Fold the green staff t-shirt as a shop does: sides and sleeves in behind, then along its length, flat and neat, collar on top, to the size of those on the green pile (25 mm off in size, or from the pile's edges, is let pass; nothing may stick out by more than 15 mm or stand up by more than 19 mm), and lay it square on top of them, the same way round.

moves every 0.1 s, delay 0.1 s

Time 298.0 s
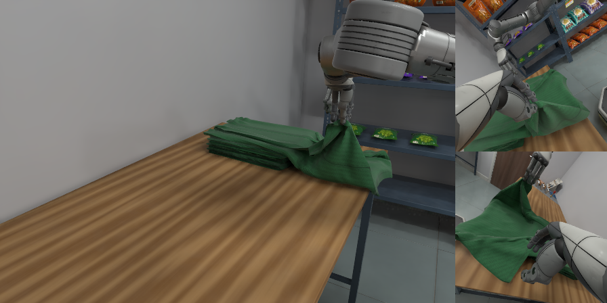C522 R605585573498600498431497428049t513518634i525583635m506584635r489584632e707548587 L582570491503600506456507411000t518452632i526438635m506439634r489444631e553509381

R502502501 L512504518t501488495
R502502501500502500500t500501500 L512505519t501488495
R502502500 L512506519t501488495
R502502500500502500500m500499500 L512506518t501488495
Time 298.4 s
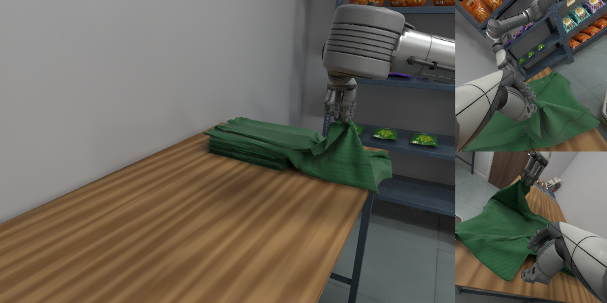C522 R606586574498600497429497430048t513518634i525583635m506583635r489583632e708548587 L586572500503600506456507411000t518452632i526438635m506439634r489444631e552511390

R502502499 L513507517t501488495
R503502499500501501500i500499500r500499500 L512508517t501488495e499506522
R502502499500501501500 L511508517t501488495e500506523
R502502500500502500500t500501500 L511508516t501488495e500507521
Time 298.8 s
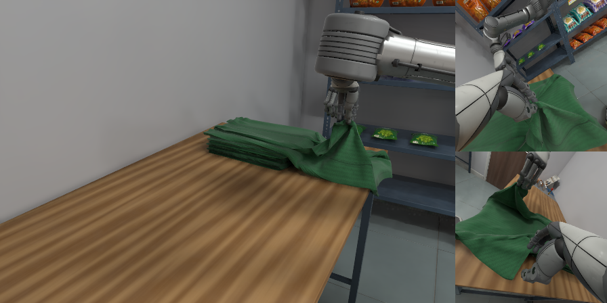C522 R606587574497600497428496431047t513519634i525582635m506582635r489583632e710549587 L591575508503600506456507411000t518452632i526438635m506439634r489444631e551513400

R502502500 L510509514t501488495
R502503499t500502500i500499500r500499500 L510510513t501488495
R502503499500501500500t500506499i500496500m500499500 L510512513t501488495
R502504499t500501500i500499500m500501500r500499500 L510514513t501488495
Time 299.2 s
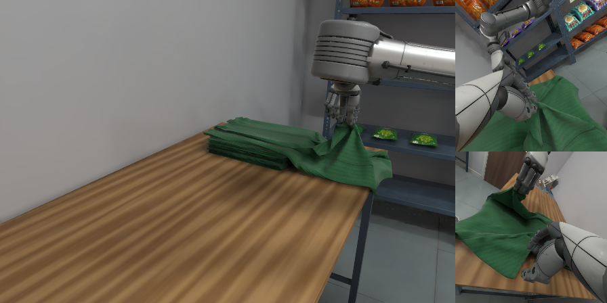C522 R607589575497600497426496432046t514520634i525581635m506582635r489582632e711549587 L595579514503600506456507411000t518452632i526438635m506439634r489444631e551516408

R502504500501501500500m500499500 L509516513t501488495
R502504499501501500500t500499500i500501500m500501500r500499500 L509516513t501488495
R502503499m500498500 L508517512500500501500t501488495
R501503499500501500500m500501500r500499500 L508519510t501488495
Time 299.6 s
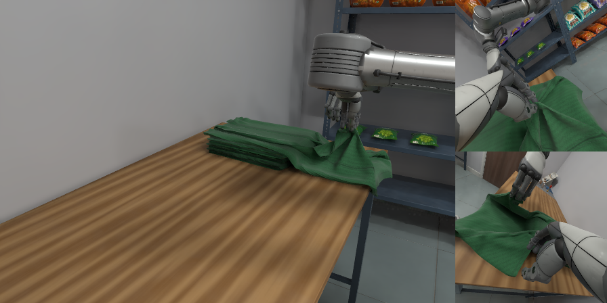C522 R608591575498600498425497434043t514522634i525580635m506582635r489581632e712550587 L599586521503600506456507411000t518452632i526439635m506439634r489444631e552522415

R501504499t500504499i500497499m500499500 L507519509t501488495
R501505498500501500500t500499500i500499500m500499500 L506519508500500500500t501488495
R502505498500501500500t500499500 L505519507t501488495
R502505498500502500500 L505519506500500500500t501488495
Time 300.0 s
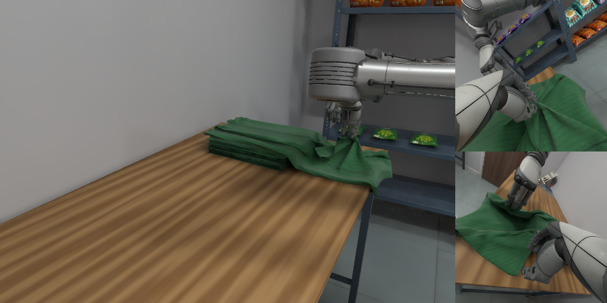C522 R608593575498600498425497435040t514524633i525578635m506581635r489581632e713551587 L602594525503600505456505411000t518452632i526439635m506439634r489444631e553529421

R501505498 L505520505499500501500t501488495
R501504498500502501500 L504520503t501488495e504513511
R501504498 L503518502t501488495e503510508
R501503499500501500500 L502514501t501488495e502511504
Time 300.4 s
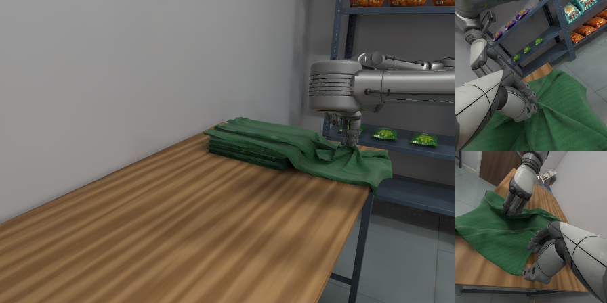C522 R608596575497600497423496436042t514522634i525579635m506580635r489581632e714552586 L603603528502600503455504411000t518452632i526439635m506439634r489444631e554535426

R501503498500501500500 L501511500t501488495e502510504
L501506500t501488495
Lt501488495
R500499499 L501500499t501488495
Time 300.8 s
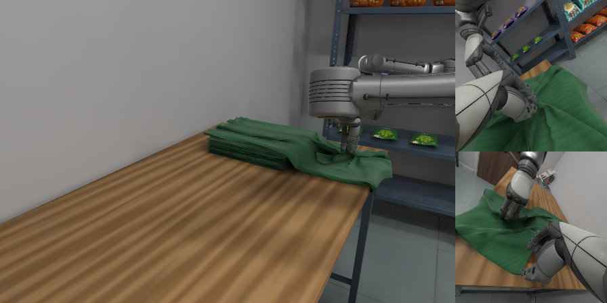C522 R609597574497600497422496438042t514522634i525579635m506580635r489581632e715553586 L604608529502600503456504411000t518452632i526439635m506439634r489444631e555538427

Lt501488495
Lt501488495
Lt501488495
Lt501488495
R501498497 L500498497t501488495
Lt501488495
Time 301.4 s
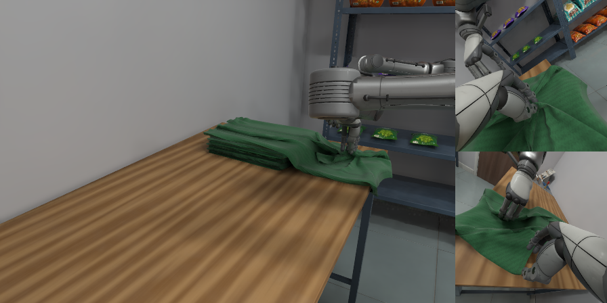C522 R609597575497600497422496438042t514522634i525579635m506580635r489581632e715553586 L604608529502600504455504411000t518452632i526439635m506439634r489444631e555539427

Lt501488495
Lt501488495
Lt501488495
Lt501488495
Lt501488495
L501499498500502500500t501488495
L500498498500504500500t501488495
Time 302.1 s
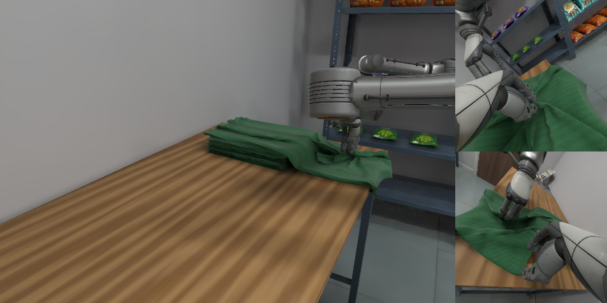C522 R609597574497600497422496437042t514522634i525579635m506580635r489581632e715553586 L604608528502600504455504411000t518452632i526439635m506439634r489444631e555538427

L500497499500506500500t501488495
L500496499500509500500t501488495
L500497499500511500500t501488495
L499498499500512500500t501488495
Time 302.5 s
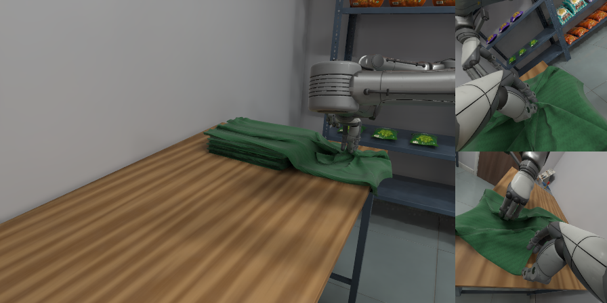C522 R609597574497600497422496437042t514522634i525579635m506580635r489581632e715553586 L604608528502600503448504415000t518452632i526438635m506439634r489444631e555535428

L500498498499513500500t501488495
L500498499500513500500t501488495
L500498499500513500500t501488495
L499499499500513500500t501488495
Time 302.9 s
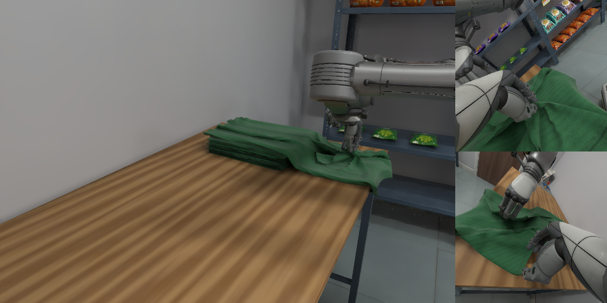C522 R609597574497600497422496437042t514522634i525579635m506580635r489581632e715553586 L604607528502600503433504426000t518452632i526439635m506439634r489444631e556531431

L500500499500513500500t501488495
L501500499500514500500t501488495
L501501499500514500500t501488495
L500503499499513500500t501489495
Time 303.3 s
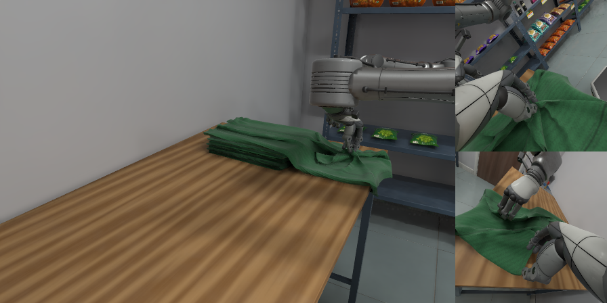C522 R609597574497600497422496437042t514522634i525579635m506580635r489581632e715553586 L603607528503600503420504440000t518452632i526439635m506439634r489444631e557534433

L500505500500513500500t501489495
L500505500500512501500t501488495
L501506500500511501500t501488496m500503499
L500505500500510500500t501488496e507506514
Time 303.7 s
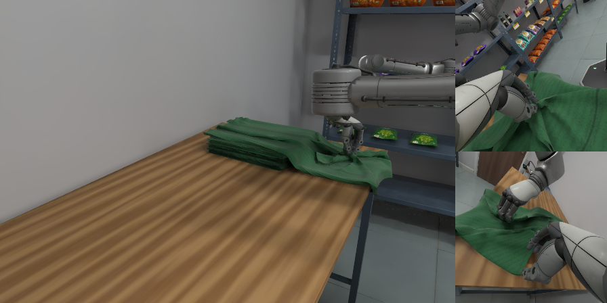C522 R609597574497600497422496437042t514522634i525579635m506580635r489581632e715553586 L604609529503600502410504456000t518452632i526439635m506440634r489444631e559539437

L501504500500508500500t501489495e506505511
L500502499500505500500t501488495i497512496m500504498
L500501499500503500500t501488495
L501499499t501488495
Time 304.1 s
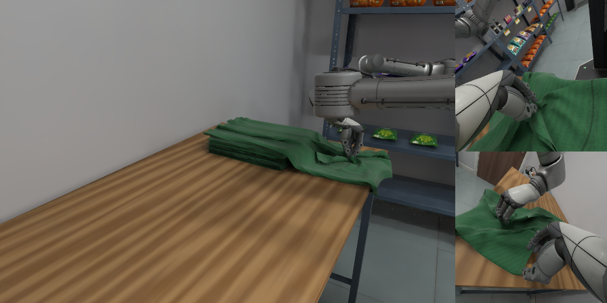C522 R609597574497600497422496437042t514522634i525579635m506580635r489581632e715553586 L604611529504600501406504467000t518452632i526438635m507440635r489444631e561541440

Lt501488495
Lt501488495
Lt501488495
Lt501488495
Lt501488495
Lt500492497i498509497m500502499r500499500
L502499499t499501500i499504498m500501500r500496500
Lt498509502i500499500m500497501r500493500
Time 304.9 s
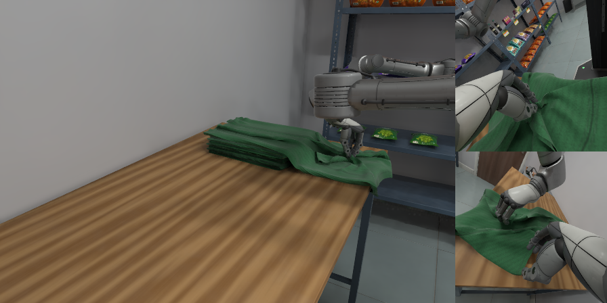C522 R609597574497600497422496437042t514522634i525579635m506580635r489581632e715553586 L604611529504600501405504468000t518452632i525439636m507440634r489443631e561542440

L503499499m500498501r500495500
Lt498511502i500495500m500495501r500494500
L503498499t499503500i500499500m500499500r500499500
Lt499504500i500496500m500496500r500497500
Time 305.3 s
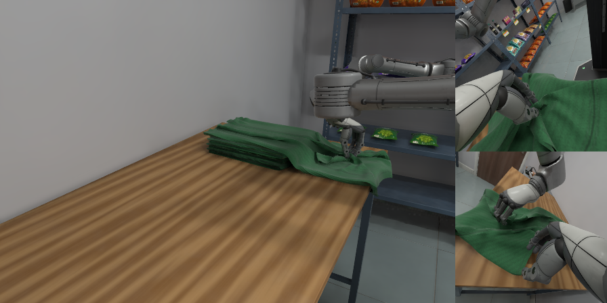C522 R609597574497600497422496437042t514522634i525579635m506580635r489581632e715553586 L605611529504600501405504468010t516463635i525436635m507436635r489436631e561542441

L503498500t500500499i500499500m500499500r500499500
L503497500500499500500t499503500i500496500m500496500r500496500
L502496500t500501500i500499500m500499500r500499500
L502495499500498500500t499504500i500496500m500496500r500496500
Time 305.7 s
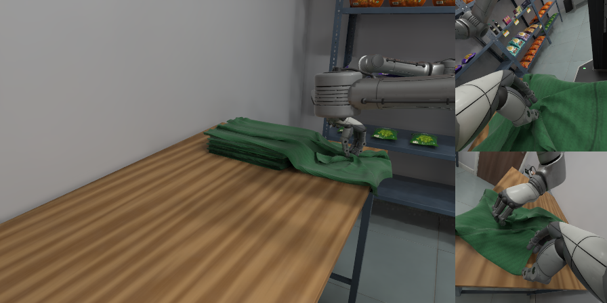C522 R609597574497600497422496437042t514522634i525579635m506580635r489581632e715553586 L606611530504600501405504468015t516465634i525433635m507433635r489433631e561541441

L502494499500498500500t500501500i500499500m500499500r500499500
L501492498500497500500t499504500i500496500m500496500r500496500
L499490498500496500500t499506500i500494500m500494500r500494500
L495485496500494500500
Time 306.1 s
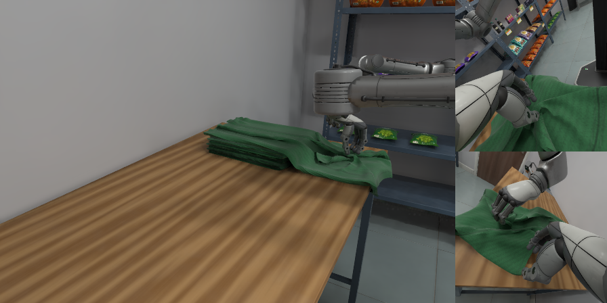C522 R609597574497600497422496437042t514522634i525579635m506580635r489581632e715553586 L606608530504600501407504464022t515468634i525430635m507430635r489430631e561540441

L491479494500490500500
L486473492500487500500e490478481
L485471491501485500500e490474480
L490479493500490500500
